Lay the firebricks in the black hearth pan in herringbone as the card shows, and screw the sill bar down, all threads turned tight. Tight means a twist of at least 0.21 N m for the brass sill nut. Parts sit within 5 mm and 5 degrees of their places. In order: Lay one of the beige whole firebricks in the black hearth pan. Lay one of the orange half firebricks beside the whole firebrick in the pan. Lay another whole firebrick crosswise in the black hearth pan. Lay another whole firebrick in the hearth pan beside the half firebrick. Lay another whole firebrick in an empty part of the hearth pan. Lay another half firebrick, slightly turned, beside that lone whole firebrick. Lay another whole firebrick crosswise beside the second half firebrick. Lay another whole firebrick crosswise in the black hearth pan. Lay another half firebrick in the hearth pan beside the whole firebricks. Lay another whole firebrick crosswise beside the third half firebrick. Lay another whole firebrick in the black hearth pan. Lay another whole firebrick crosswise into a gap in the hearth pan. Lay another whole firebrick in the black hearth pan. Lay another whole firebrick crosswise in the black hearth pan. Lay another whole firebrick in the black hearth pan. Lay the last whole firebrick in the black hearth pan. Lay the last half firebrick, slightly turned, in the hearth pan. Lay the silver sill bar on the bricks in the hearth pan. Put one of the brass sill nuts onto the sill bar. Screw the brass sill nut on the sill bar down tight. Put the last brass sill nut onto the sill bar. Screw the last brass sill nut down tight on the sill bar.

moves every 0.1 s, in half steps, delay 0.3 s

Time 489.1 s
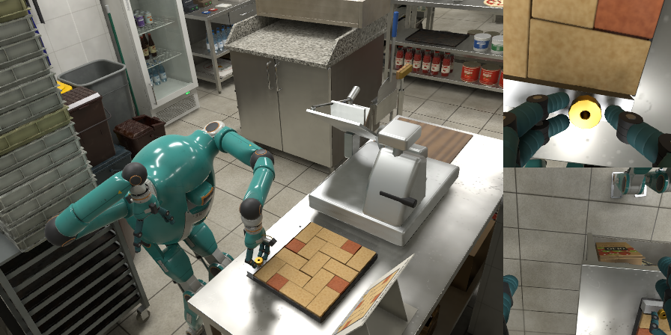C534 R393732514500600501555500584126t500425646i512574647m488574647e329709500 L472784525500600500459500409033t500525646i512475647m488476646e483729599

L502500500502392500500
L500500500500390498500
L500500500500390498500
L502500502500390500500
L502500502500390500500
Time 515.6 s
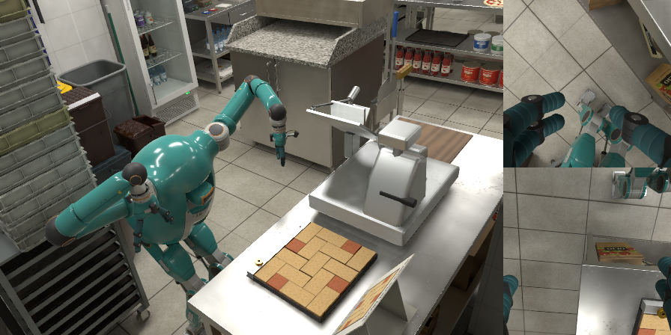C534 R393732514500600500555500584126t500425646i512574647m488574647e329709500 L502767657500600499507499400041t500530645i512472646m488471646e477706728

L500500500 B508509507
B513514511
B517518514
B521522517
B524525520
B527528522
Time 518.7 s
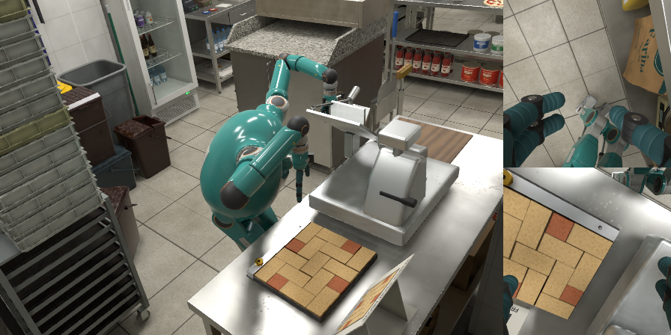C534 R517732560500600500521500598126t500425646i512574647m488574647e462709525 L567767733500600499543499410041t500530645i512472646m488471646e518706790

L550496509500480500500
L583496515502466500500
L609498519502454500500
L621502517500446500500
L625506518500444500500
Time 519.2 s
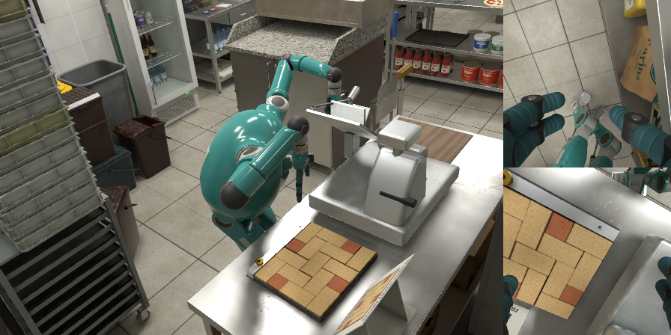C534 R517732560500600500521500598126t500425646i512574647m488574647e462709525 L577767734500600500556500417041t500530645i512472646m488471646e525709789

L627512518500444500500
L627518518502442498500e583530453
L627522516502440498500
L625526514500440498500
L614532511500444498500
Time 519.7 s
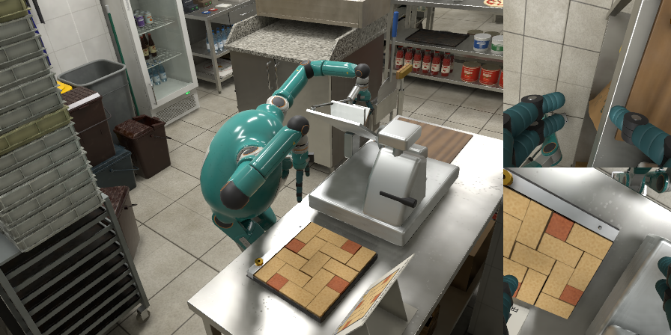C534 R517732560500600500521500598126t500425646i512574647m488574647e462709525 L612769739499600500590501456041t500530645i512472646m488471646e549718779

L604532510502448498500
L586530509502456498500
L564524506502468498500
L538512504502480498500
hold
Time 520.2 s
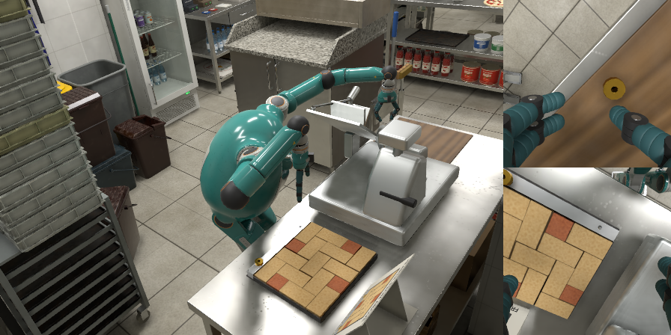C534 R517732560500600500521500598126t500425646i512574647m488574647e462709525 L641777742499600499600501505041t500530645i512472646m488471646e569726759

L502500500
hold
L502502500500500498500
L502510500
L500522502
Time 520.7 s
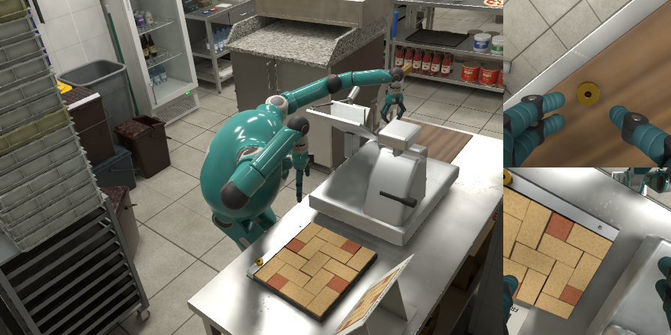C534 R517732560500600500521500598126t500425646i512574647m488574647e462709525 L646779743499600500599501514041t500530645i512472646m488471646e573727754

L502534502
L502544502
L502542500
L502534498t500499500i500501500m500501500
L500522500t500498500
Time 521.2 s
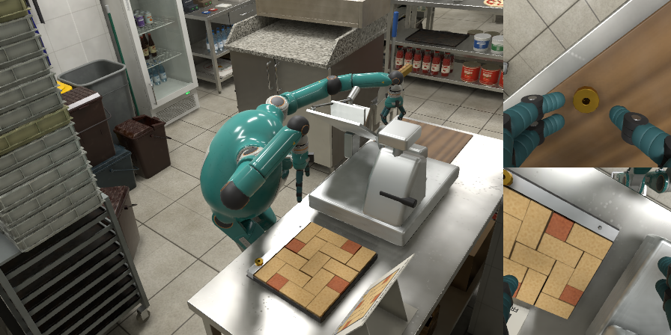C534 R517732560500600500521500598126t500425646i512574647m488574647e462709525 L646786743500600500599500514041t500530645i512472646m488471646e572730754

L500514500t500500501i500500501
Lt500492500i500508500m500508500
Lt500494500i500505500m500505500
Lt500495499i500504499m500503500
Lt500492498i500506499m500506499
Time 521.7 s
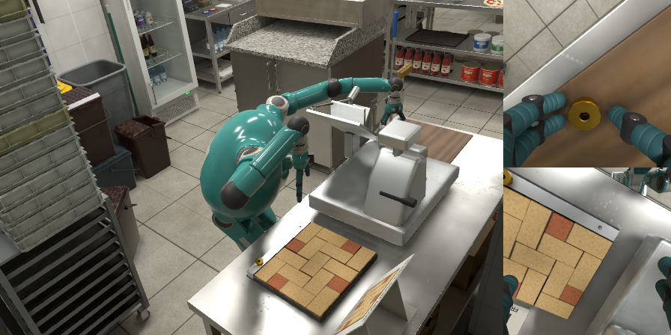C534 R517732560500600500521500598126t500425646i512574647m488574647e462709525 L646792743500600500599500514038t500528646i512472647m488473646e573733754

Lt500490497i500508498m500508498
hold
Lt500493498i500506499m500507498
Lt500495499i500504499m500506499
L500484500t500496499m500505499
L498462500i500503499
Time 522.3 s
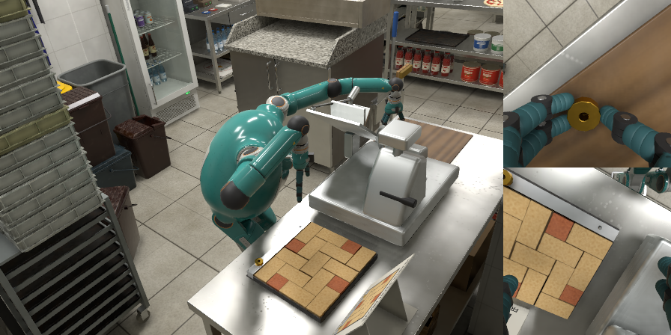C534 R517732560500600500521500598126t500425646i512574647m488574647e462709525 L647792743500600500599500514023t500519644i512480646m488479646e573733754

L478446497500498500500t500495499
L448442493500494500500
L418446491500492500500
L397454488500490500500t500493497i500504499m500506498
L385462483500488500500t500492497i500505499m500507498
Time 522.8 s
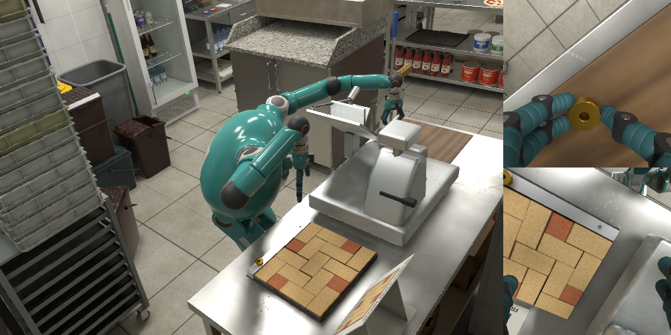C534 R517732560500600500521500598126t500425646i512574647m488574647e462709525 L643783742500600500599500515023t500520645i512480646m488479646e569728761

L379468481500488502500i500506499
L377474481498488502500t500492497m500508498
L377478481498486502500
L377484481500488504500
L381490481500490504500
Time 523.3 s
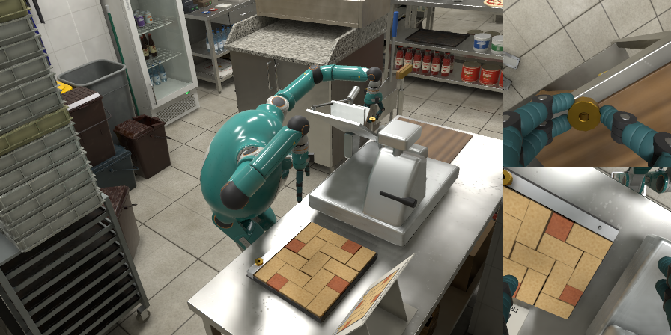C534 R517732560500600500521500598126t500425646i512574647m488574647e462709525 L613772738501600501597498525022t500519645i512481646m488479646e548719780

L401494484498490502500
L429496488498492502500
L458500491
L484500495
hold
